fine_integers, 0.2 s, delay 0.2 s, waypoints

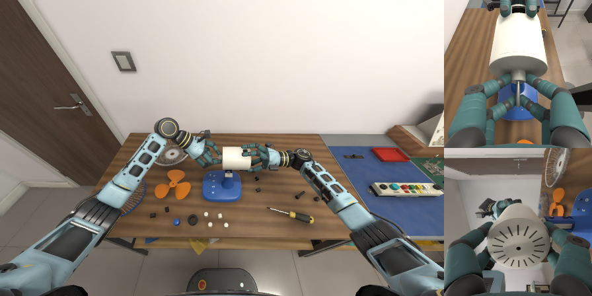R 499 -86 229, 2 100 0, 0 0 -100, 74, tips 19 -44 131, 19 46 131, -19 46 131, -19 -44 131. L 501 23 218, -2 -70 -71, -100 3 0, 17, tips 19 17 130, 19 -16 130, -19 -5 126, -19 6 126. Base. Head 0 47. Camera 133 -1 681, 68 0 -73, 0 -100 0
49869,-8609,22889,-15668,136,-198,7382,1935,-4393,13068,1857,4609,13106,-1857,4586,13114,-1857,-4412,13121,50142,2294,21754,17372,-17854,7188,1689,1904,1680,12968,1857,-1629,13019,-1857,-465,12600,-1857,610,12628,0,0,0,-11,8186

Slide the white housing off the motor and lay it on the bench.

49889,-9281,22831,-15731,190,-145,5882,1866,-810,12305,1857,-888,11406,-1857,-917,11316,-1857,912,11316,50145,2356,21789,17399,-17827,7247,174,1807,-315,12069,1957,1369,11269,-1857,1286,11498,-1857,-1124,11532,-56,-58,-4,-17,8187
